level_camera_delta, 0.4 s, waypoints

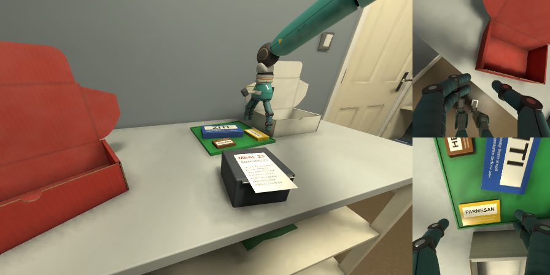R 208 178 537, 0 100 1, -28 -1 96, 116, tips 0 -68 146, 12 66 147, -12 66 147. L -338 105 35, -16 90 41, 57 -26 78, 36, tips 0 27 145, 12 -26 146, -12 -26 146. Base. Head -46 25. Camera 1070, 0 42 91, 100 0 0

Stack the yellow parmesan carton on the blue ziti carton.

R500547500500500500501t500500500i500500500m500500500 L500500500500500500501t500500500i500500500m500500501 E501500
